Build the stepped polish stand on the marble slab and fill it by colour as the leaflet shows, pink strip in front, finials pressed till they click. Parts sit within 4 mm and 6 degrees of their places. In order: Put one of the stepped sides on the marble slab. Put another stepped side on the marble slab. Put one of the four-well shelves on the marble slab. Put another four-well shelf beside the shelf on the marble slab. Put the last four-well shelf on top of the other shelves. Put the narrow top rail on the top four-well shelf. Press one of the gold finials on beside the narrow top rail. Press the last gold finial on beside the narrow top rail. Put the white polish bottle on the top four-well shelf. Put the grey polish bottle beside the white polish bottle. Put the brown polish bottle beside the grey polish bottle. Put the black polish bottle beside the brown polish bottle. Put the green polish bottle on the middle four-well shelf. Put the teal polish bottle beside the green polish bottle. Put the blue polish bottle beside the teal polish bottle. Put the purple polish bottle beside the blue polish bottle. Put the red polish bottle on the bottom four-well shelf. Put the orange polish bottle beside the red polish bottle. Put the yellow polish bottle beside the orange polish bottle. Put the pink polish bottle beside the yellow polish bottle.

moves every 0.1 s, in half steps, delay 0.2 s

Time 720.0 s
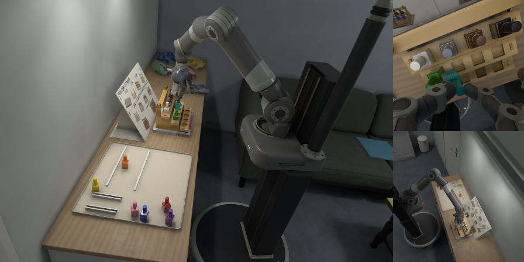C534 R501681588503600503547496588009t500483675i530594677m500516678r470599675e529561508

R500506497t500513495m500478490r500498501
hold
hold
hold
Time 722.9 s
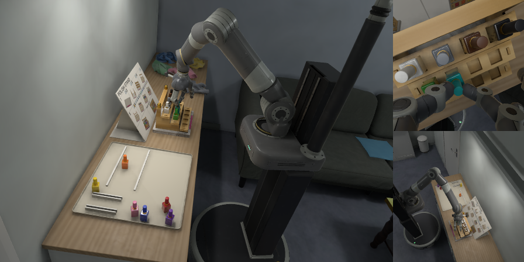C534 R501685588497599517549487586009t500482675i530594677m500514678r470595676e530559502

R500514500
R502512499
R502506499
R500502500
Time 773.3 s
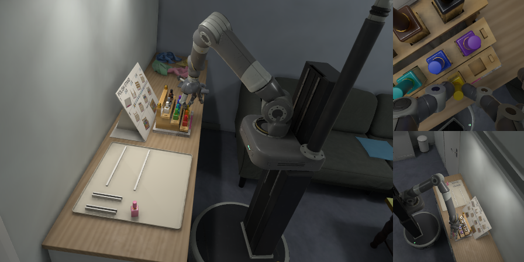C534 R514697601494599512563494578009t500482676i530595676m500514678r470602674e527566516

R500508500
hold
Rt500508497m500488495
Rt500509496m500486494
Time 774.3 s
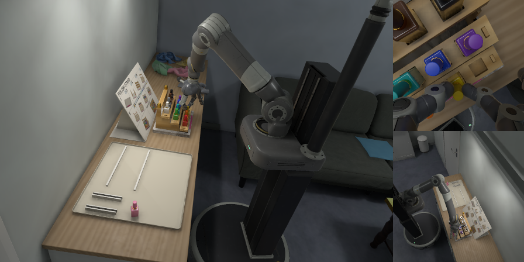C534 R514698600494599512563494578012t500481675i530595676m500516678r470603673e527566517

R499460496t500494500i500515492m500506500r500509494
R495438478500498500500t500496500i500519489r500512492
R489426455499494498500i500523485m500503500r500518487
R481446423499492498500i500516489r500512491
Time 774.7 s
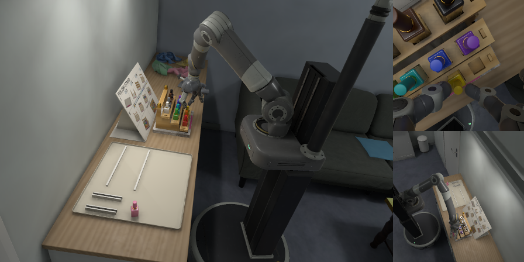C534 R514688597494599513562494578023t500476676i530609669m500522678r470608670e530561512

R474476395497492497500i500511492
R471498382497492497500i500507495e512480413
R470506380497492497500r500505496e512486416
R470510380497492497500
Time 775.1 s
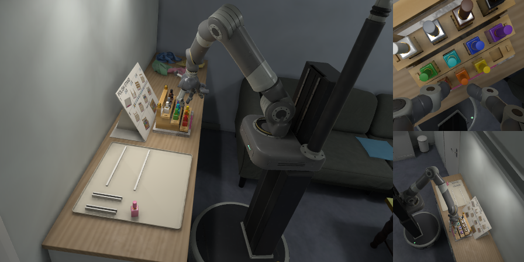C534 R508683574494599511557494582024t500475676i530624658m500522678r470614666e535553495

R470510380497490497500i500501499r500505496
R470510380497490497500i500502498r500505496
R473510381497490497500r500505496
R471510382497488497500r500505496
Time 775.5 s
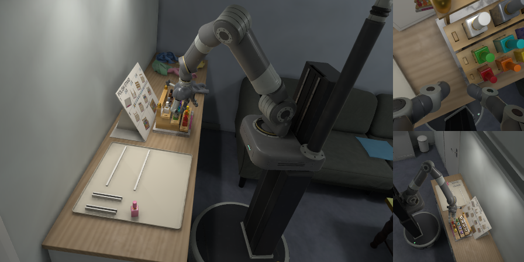C534 R501685548496599510551494586024t500475676i530623659m500522678r470619662e539551478

R471508382496488498500i500503497r500505495
R471508382497488500500
R471510382499488498500r500504496
R471510382497490497500
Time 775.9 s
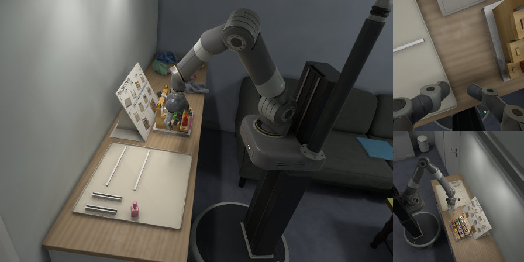C534 R496687525496600509544494590024t500475676i530622659m500522678r470621661e545550464

R471510382497490497500
R471508382496488498500
R471508382496488498500
R471508382497488497500r500505496e519524444
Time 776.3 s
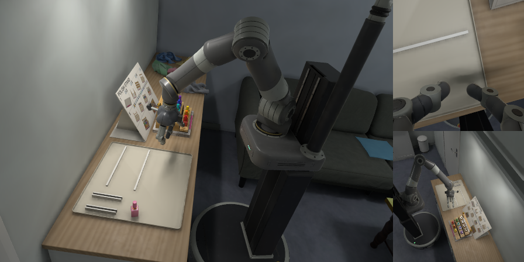C534 R489689495497600507535494594024t500475676i530622659m500522678r470621660e550553450

R471510382497488497500
R471510382499490498500
R472508383499490498500r500501499
R471508382497490500500
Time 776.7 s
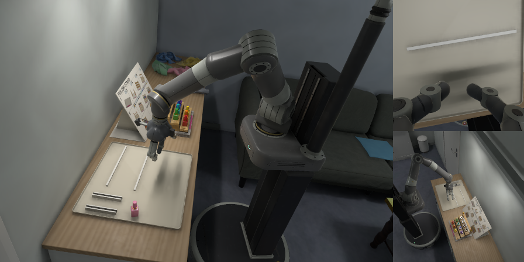C534 R483691472499600507528494596024t500475676i530622659m500522678r470625657e554559438

R470510380497490500500
R471510382499492498500
R471508385497492497500
R473508391497492500500
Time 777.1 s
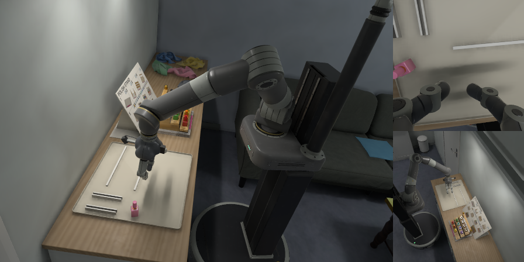C534 R477693445500600506521494598024t500475676i530622659m500522678r470625656e556567428

R476510404497494500500
R486516434
R491522466498498501500
R496516488
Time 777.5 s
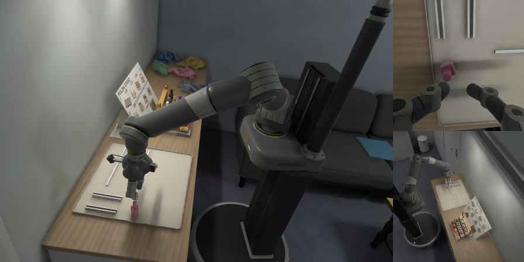C534 R472695424501600506517494598024t500475676i530622659m500522678r470625656e555575422

hold
hold
hold
R500500500
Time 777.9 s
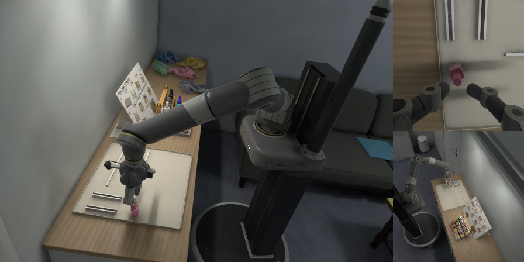C534 R471697423500600505516495599024t500475676i530622659m500522678r470625656e555576422

R500510500
R498528501
R498538501
R498538501
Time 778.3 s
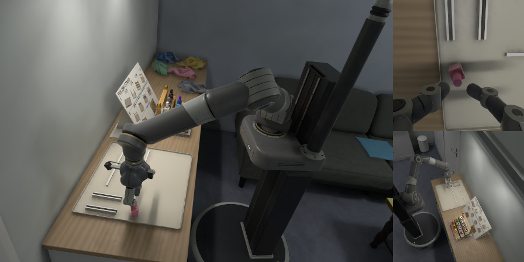C534 R471701423500600505516495599024t500475676i530622659m500522678r470625656e554578421

R500526503
hold
R500500500
hold
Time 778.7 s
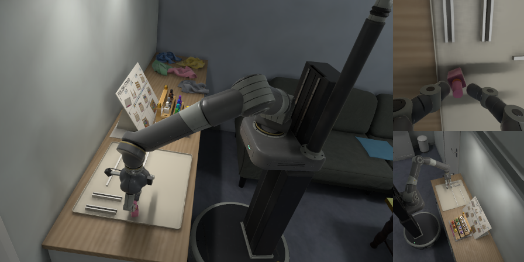C534 R471706423500600505516495599024t500475676i530622659m500522678r470625656e552581420

hold
R500500500t500504500i500503497m500495500
R500502500
Rt500504500m500495500
Rt500504500i500503497m500495500
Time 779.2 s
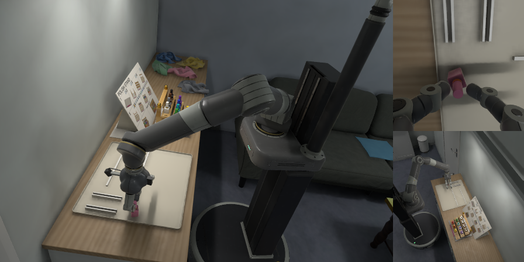C534 R471706423500600505516495599019t500477676i530622660m500519678r470625656e552581420

Rt500504500m500495500
Rt500504500m500495500
Rt500502499m500496498r500499501
R501496502t500506497i500501499m500488494r500496504
R501480502t500512495i500497503m500480491r500493506
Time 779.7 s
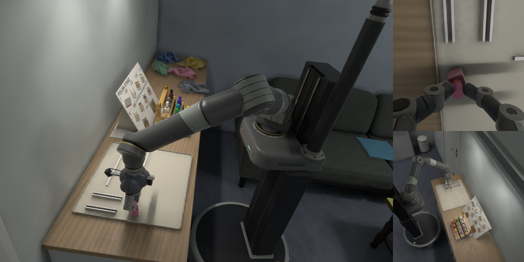C534 R471706423500600505516495599012t500481676i530621660m500516679r470625656e552581420

R500458503t500513494i500493505m500479490r500492507
R504434515t500513495i500492506m500480491r500490508e519464511
R508420535499502498500i500492506r500492506e522450518
R514430566t500513495i500492505r500493505e517444530
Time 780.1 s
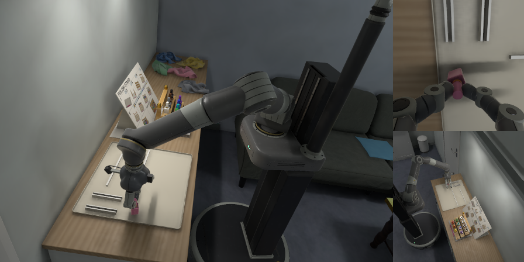C534 R471698424500600505516495599009t500481675i530614666m500514677r470616665e555576422

R521454593502504499500i500493505e510446538
R525474611502506499500e504454540
R525482614i500496503r500498501
R527484612502504499500i500500499r500497501
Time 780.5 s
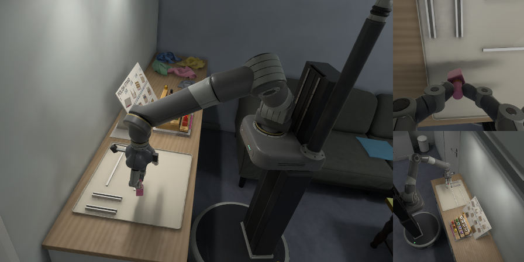C534 R475687440500600504519496598009t500481675i530607671m500514677r470609669e558564430

R527484612502506499500
R527486612502506499500i500503498r500495503
R526484615502506499500r500493504
R526484615502506499500
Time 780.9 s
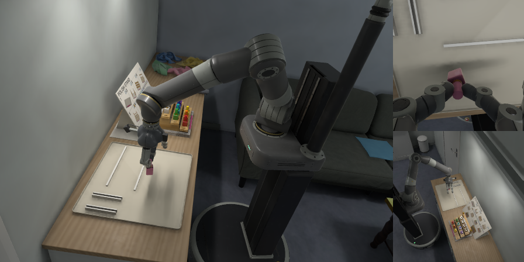C534 R482683468501600504523496597009t500481675i530602674m500514677r470605671e557555440

R527484612500506500500
R527484612500506500500
R527486612502506499500r500498501
R527486612502506499500
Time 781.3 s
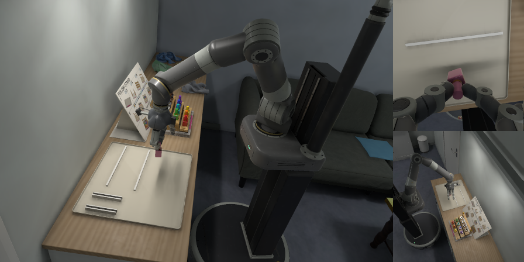C534 R488680493501600504527496596009t500481675i530606672m500514677r470599675e554549452

R525484611502506499500
R527484612502506499500
R527486612501506502500e478496546
R527486612501506502500e477498547
